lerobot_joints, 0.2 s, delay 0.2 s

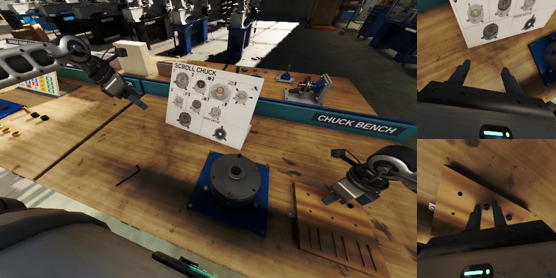R joints 63 63 -82 107 -106 79 3, 398 -294 33, 0 0 -100, 66 -75 0, 25. L joints 101 84 -99 96 -75 65 -29, 468 415 208, 40 -30 -86, -61 -80 0, 70. Torso joints 479. Base. Head 19 47. Camera 116 26 492, 65 22 -73, 32 -95 0
{"right_j1.pos": 62.6, "right_j2.pos": 63.1, "right_j3.pos": -81.7, "right_j4.pos": 107.2, "right_j5.pos": -106.5, "right_j6.pos": 78.5, "right_j7.pos": 3.4, "right_grip.pos": 23, "left_j1.pos": 101.0, "left_j2.pos": 84.3, "left_j3.pos": -98.9, "left_j4.pos": 96.0, "left_j5.pos": -74.9, "left_j6.pos": 64.8, "left_j7.pos": -28.6, "left_grip.pos": 64, "t1.pos": 479.1, "forward.pos": 0.0, "left.pos": 0.0, "turn_left.pos": 0.0, "pan.pos": 18.7, "tilt.pos": 47.0}

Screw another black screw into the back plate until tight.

{"right_j1.pos": 62.6, "right_j2.pos": 63.1, "right_j3.pos": -81.7, "right_j4.pos": 107.2, "right_j5.pos": -106.5, "right_j6.pos": 78.5, "right_j7.pos": 3.3, "right_grip.pos": 0, "left_j1.pos": 101.0, "left_j2.pos": 84.3, "left_j3.pos": -98.9, "left_j4.pos": 96.0, "left_j5.pos": -74.9, "left_j6.pos": 64.8, "left_j7.pos": -28.6, "left_grip.pos": 64, "t1.pos": 479.1, "forward.pos": 0.2, "left.pos": 0.1, "turn_left.pos": 0.0, "pan.pos": 18.7, "tilt.pos": 46.9}
